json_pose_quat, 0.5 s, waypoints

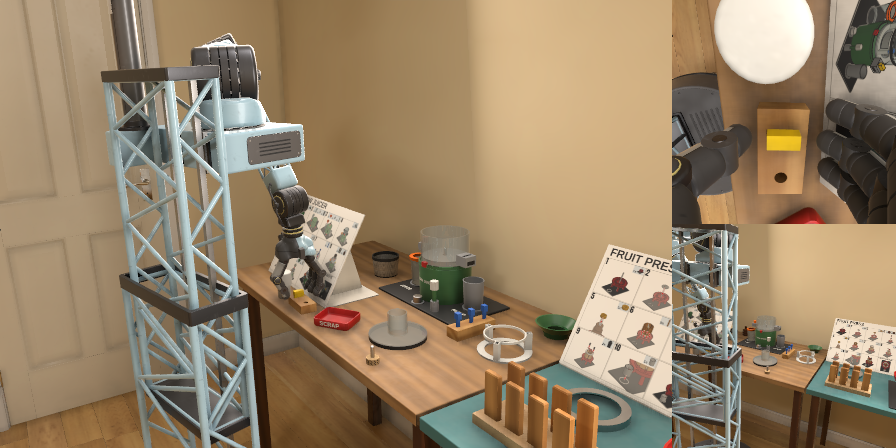R 387 219 51, 7 5 -100, 96 -28 5, 58, tips 0 -41 176, 30 45 178, 0 40 178, -30 45 178. Camera -668 -1169 707, 64 73 -25, 74 -67 -5
{"arm": {"position": [0.387, 0.219, 0.051], "rotation": [0.001, 0.799, 0.600, 0.041], "gripper": 0.058, "thumb": [0.000, -0.041, 0.176], "index": [0.030, 0.045, 0.178], "middle": [0.000, 0.040, 0.178], "ring": [-0.030, 0.045, 0.178]}}

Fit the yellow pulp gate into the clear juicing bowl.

{"arm": {"gripper": 0.029, "thumb": [0.000, -0.027, 0.176], "index": [0.030, 0.044, 0.178], "middle": [0.000, 0.025, 0.178]}}
